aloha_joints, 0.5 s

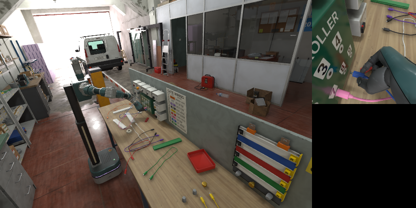R joints 93 62 -123 102 -138 69 -11, 575 -375 963, 56 12 -82, -8 -98 -20, 3, tips 15 34 124, 16 58 125, 7 45 63, -10 43 56, -22 42 51. Torso joints 798. Base. Camera -2 -1808 1763, 41 80 -44, 86 -50 -11
[1.631, 1.077, -2.148, 1.774, -2.406, 1.196, -0.196, 0.03, 0.015, 0.034, 0.124, 0.016, 0.058, 0.125, 0.007, 0.045, 0.063, -0.010, 0.043, 0.056, -0.022, 0.042, 0.051, 0.798, 0.000, 0.000, 0.000]

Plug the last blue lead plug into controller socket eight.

[1.624, 1.049, -2.136, 1.730, -2.382, 1.190, -0.210, 0.01, 0.016, 0.043, 0.121, 0.017, 0.049, 0.122, 0.007, 0.045, 0.063, -0.011, 0.042, 0.056, -0.021, 0.042, 0.051, 0.798, 0.000, 0.000, 0.000]
